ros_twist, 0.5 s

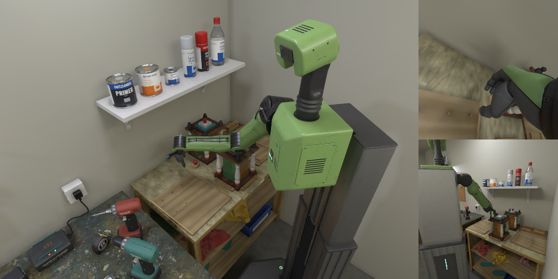R 454 -508 132, -19 -1 -98, 36 -93 -6, 40, tips 15 19 124, 23 74 125, 6 75 125, -10 40 66. Base. Camera 364 595 1067, -5 -81 -58, -99 10 -5

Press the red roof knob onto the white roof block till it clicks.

twist: {linear: {x: -0.109, y: -0.171, z: -0.087}, angular: {x: -0.09, y: -0.08, z: -0.82}}
gripper: {position: 0.040}
thumb: {thumb_x: 0.000, thumb_y: 0.000, thumb_z: 0.000}
index: {index_x: 0.000, index_y: 0.000, index_z: 0.000}
middle: {middle_x: 0.000, middle_y: 0.000, middle_z: 0.000}
ring: {ring_x: 0.000, ring_y: 0.000, ring_z: 0.000}
cmd_vel: {linear: {x: 0.000, y: 0.000}, angular: {z: 0.000}}
